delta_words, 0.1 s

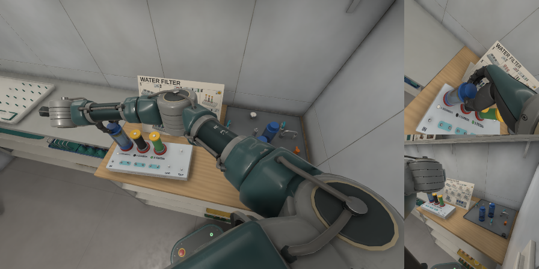R -375 526 399, 0 100 1, 14 -1 99, 33, tips 13 21 124, 24 68 125, 6 70 125, -10 42 56, -22 42 51. Base. Head -27 56. Camera 738, 0 83 56, 100 0 0

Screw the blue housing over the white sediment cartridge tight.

R up 1 near 1 cw 18 tipright 1 close 15t503518496i499493498m500493497r500500500l501499500 B500500500 E500500
